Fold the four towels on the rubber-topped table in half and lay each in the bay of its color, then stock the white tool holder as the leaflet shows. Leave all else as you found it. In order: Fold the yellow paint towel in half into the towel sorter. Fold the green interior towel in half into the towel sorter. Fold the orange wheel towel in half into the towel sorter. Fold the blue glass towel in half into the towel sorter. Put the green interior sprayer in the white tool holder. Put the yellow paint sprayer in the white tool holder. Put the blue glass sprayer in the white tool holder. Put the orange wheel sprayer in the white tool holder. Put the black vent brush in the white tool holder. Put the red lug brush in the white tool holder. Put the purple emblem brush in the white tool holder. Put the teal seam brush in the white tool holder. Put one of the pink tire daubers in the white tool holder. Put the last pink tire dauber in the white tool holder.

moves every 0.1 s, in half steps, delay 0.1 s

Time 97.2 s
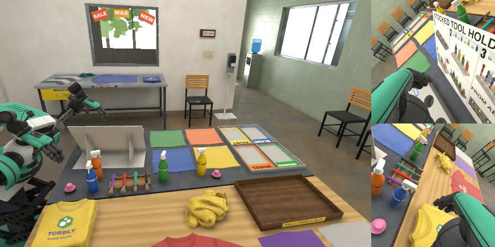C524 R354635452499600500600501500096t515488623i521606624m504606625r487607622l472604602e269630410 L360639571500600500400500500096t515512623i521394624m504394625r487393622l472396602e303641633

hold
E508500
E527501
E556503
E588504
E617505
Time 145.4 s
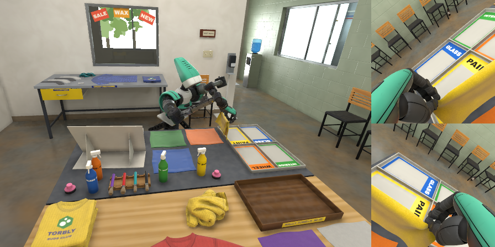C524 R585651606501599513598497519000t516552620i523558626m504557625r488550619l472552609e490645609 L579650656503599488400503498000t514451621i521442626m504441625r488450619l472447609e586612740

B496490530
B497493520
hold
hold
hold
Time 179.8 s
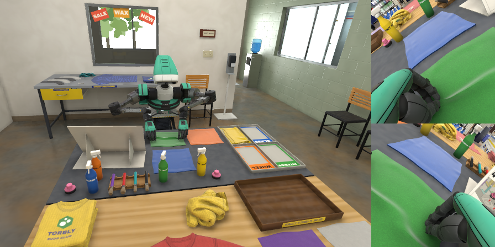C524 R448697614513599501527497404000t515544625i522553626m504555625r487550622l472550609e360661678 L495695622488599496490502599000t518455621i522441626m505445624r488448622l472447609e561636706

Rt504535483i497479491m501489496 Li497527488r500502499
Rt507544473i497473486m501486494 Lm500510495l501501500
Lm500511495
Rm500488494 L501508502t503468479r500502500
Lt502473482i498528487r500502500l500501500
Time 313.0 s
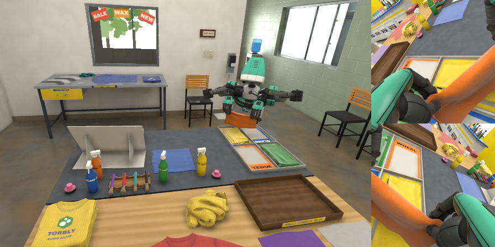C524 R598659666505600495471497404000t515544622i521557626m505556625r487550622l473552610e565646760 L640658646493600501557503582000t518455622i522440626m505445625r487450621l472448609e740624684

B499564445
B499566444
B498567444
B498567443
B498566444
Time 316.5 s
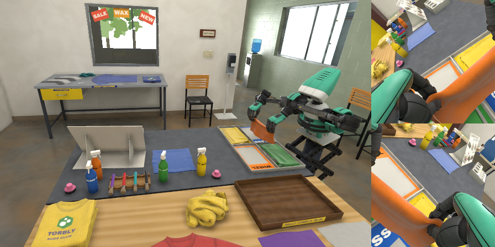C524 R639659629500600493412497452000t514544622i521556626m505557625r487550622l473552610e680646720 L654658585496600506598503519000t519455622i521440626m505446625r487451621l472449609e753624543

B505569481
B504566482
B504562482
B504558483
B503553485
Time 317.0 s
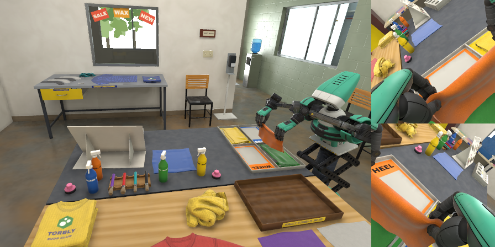C524 R646659605499600493409497458000t513544622i521556626m505557625r487550622l473552610e694646692 L659658560496600506599503512000t519455622i521440626m505447625r487451621l472449609e754624511

B502547487
B502541489
B502534490
R499500504 B502527492
B501520495
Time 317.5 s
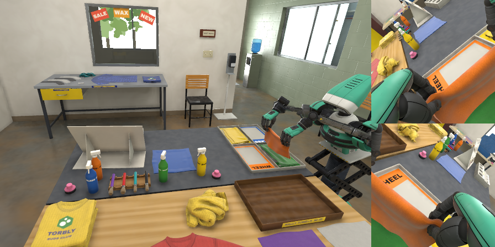C524 R650659588499600494407497463000t513544622i521556626m505557625r487550622l473552610e703646674 L661658543497600506600503507000t519455622i521440626m505447625r487451621l472449609e754624489

B501512497
hold
hold
hold
hold
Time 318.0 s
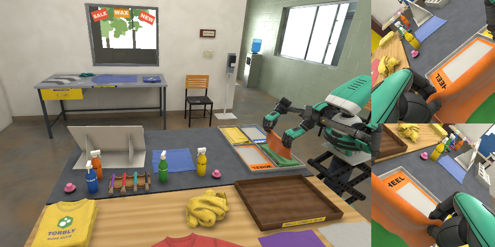C524 R651659585499600493407497464000t513544622i521556626m505557625r487550622l473552610e704646669 L661658539497600506600503506000t519455622i521440626m505447625r487451621l472449609e754624484

hold
hold
hold
hold
hold
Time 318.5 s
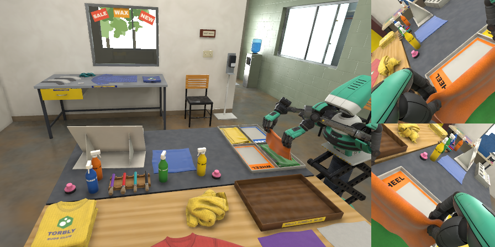C524 R651659585499600493407497464000t513544622i521556626m505557625r487550622l473552610e704646669 L661658539497600506600503506000t519455622i521440626m505447625r487451621l472449609e754624484

hold
R496500499 L496500499
R488500499499500502500 L488500499499500502500
R479500501498502506500 L477500500498502506500
R471500501498502508500 L469500500498502508500
R461502498498502508500 L459502498498500508500
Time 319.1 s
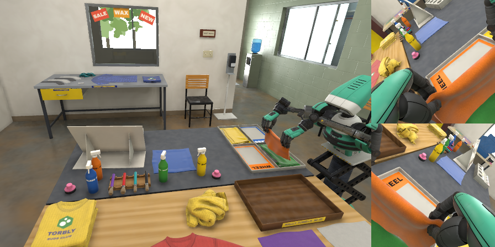C524 R648659585497600493407495464000t513544622i521556626m505557625r487550622l473552610e704646669 L658658539495600506600505506000t519455622i521440626m505447625r487451621l472449609e752624485

R455502499497502510500 L453502496497502510500
R451502498497502512500 L449502497497502512500
R449502497496502514500 L445502496496502514500
R447502497496502514500 L443504496496502514500e478502521
R445502498496502514500 L443504496496502514500
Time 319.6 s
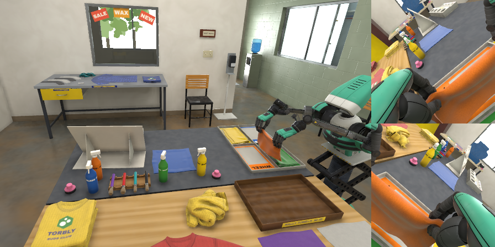C524 R636660585488599491407485466000t513544622i521556626m505557625r487550622l473552610e703648666 L645659539486599504599514504000t519455622i521439626m505447625r487451621l472449609e746626490

R447502497496500514500 L445502496496500515500
R451504498496500514500m500487494 L450504495496500514500
R457504497497502512500 L456502495498502514500
R464504497497502512500 L462504496499502512500
R468502496497500512500 L468504496497500512500
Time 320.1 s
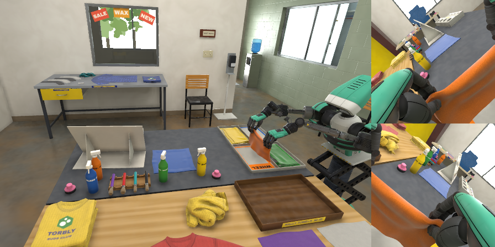C524 R621661584477597489409474467000t513544622i521557626m503557625r487550622l473552610e703649662 L630660538474597502597526502000t520454622i521439626m505446625r487451621l472449609e741628496

R472502497497500512500 L472504497497498512500
R472504497497500512500e499502498 L472504497497498512500
R472506497497500512500e499502498 L472506497497500512500e491504510
R472506497497500512500 L472508495497500512500
R474506495497500512500 L472504495497500512500
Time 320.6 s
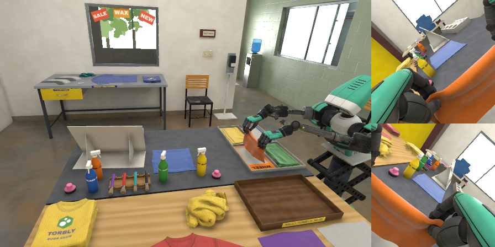C524 R612662584467594487412465467000t513544622i521557626m503557625r487550622l473552610e702650661 L621661538465594500594535502000t520454622i521439627m505446625r487451621l472449609e737631499

R476508498497500512500 L476506498497500512500
R478508498497500512500 L476506498499500512500
R480508499497500510500 L478508496499500510500
R482506497498500508500 L482506497497500510500
R484504498498500508500 L484506498497500510500t502467479
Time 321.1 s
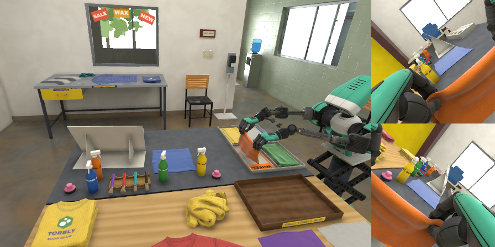C524 R605664583458590485416455468000t513544622i521557626m503557625r487550622l473552610e702652659 L614663537456590499590544501000t520454622i521439627m505446625r487451621l472449609e735634502

R486504498498500508500 L488504499498500508500
R490502499 L492502498
R496500499 L494500498499500504500
R498500499499500502500
R500500500
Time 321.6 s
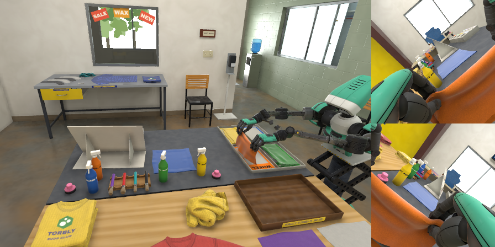C524 R602665582454587484419451468000t513545622i521557626m503557625r487550622l473552610e702653658 L610664536451587498587549500000t520454622i521439627m505446625r487451621l472449609e734635503

hold
hold
hold
hold
hold
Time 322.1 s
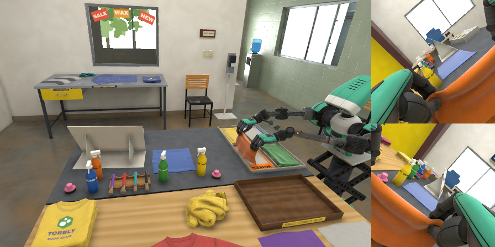C524 R602666582453587484419451468000t513545622i521557626m503557625r487550622l473552610e702654658 L610664536450587498587550500000t520454622i521439627m505446625r487451621l472449609e734636503

hold
R502502501 L500502500
R502506501 L500506500
R500510500 L502512501
R500514500 L502514499
R502516501 L502516499
R502516501 L502516499
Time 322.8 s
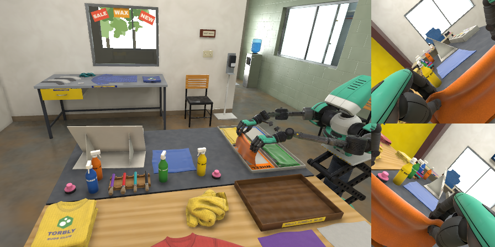C524 R602668582453587484419451468000t513545622i521557626m503557625r487550622l473552610e702655658 L610667536450587498587550500000t520454622i521439627m505446625r487451621l472449609e734637503

R502514501 L502514499
R502512501 L502512499
R504508501499500502500 L504508501
R508504502 L508504502
R514502504 L514502504e506492491
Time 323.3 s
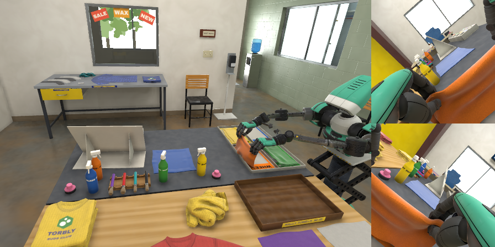C524 R602672582453587484419450469000t513545622i521557626m503557625r487550622l473552610e702657659 L611670536450587498587550500000t520454622i521439627m505446625r487451621l472449609e734639502

R515502504 L517502505499500502500
R517502505498502501500 L517500505
R517502505 L518502503
R514502504 L514502502
R512502503 L510504503
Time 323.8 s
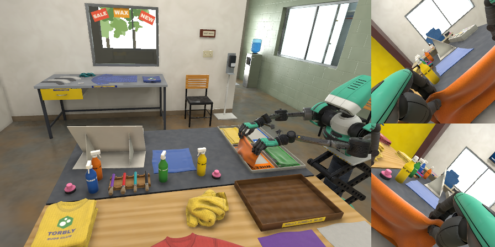C524 R606673583452586484419449470000t513545622i521557626m503557625r487550622l473552610e704659662 L615671537449586498586551500000t520454622i521439627m505446625r487451621l472449609e736638499

R508504502 L508506502499500502500
R504506501499500502500 L504506501
R502510501e500500506 L502510501
R502512501t508535478 L502512501
R502512501499500502500 L502512501499500502500
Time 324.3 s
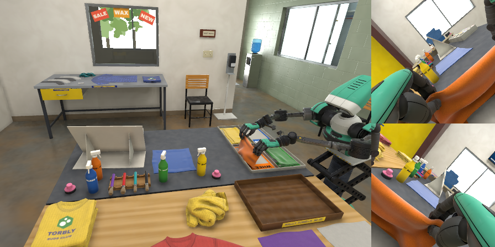C524 R608675583451586484420448470000t513545622i521557626m503557625r487550622l473552610e704660664 L616673537449586498586551500000t520454622i521439627m505446625r487451621l472449609e737639497

R502512501 L504510501
R506512502499500502500 L506512502499498502500
R510512503 L508514500
R512514503499500502500 L512516503499500502500
R514514504 L515514504
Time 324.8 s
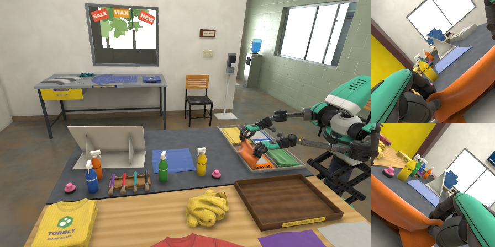C524 R609678584450585484421447470000t513545622i521557626m503557625r487550622l473552610e705662666 L617677537448585497585552501000t520454622i521439627m505446625r487451621l472449609e738642496

R512512503499500502500 L514510504499500502500
R510508503 L510508503
hold
hold
hold
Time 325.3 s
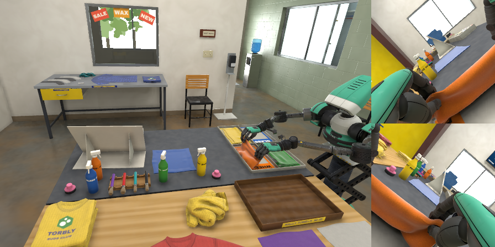C524 R611681584449584483421446470000t513545622i521557626m503557625r487550622l473552610e706664668 L620680538447584497584554500000t520454622i521438627m505446625r487451621l472449609e739644494

hold
hold
hold
R500496500 L501494498
R498490499 L499490498
R496482499 L496484499e499486504
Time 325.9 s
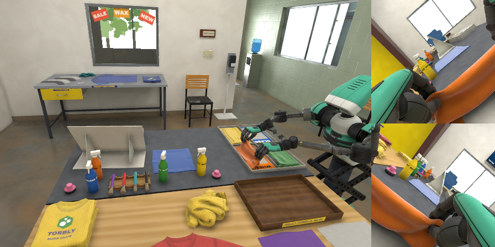C524 R611681584449584483421446470000t513545622i521557626m503557625r487550622l473552610e706664668 L620679538447585497585553500000t520454622i521438627m505446625r487451621l472449609e739644494

R495478497 L494478498
R494476498 L492474498
R492476498 L490474497
R490474497 L490474497
R490478497 L490476497501500498500
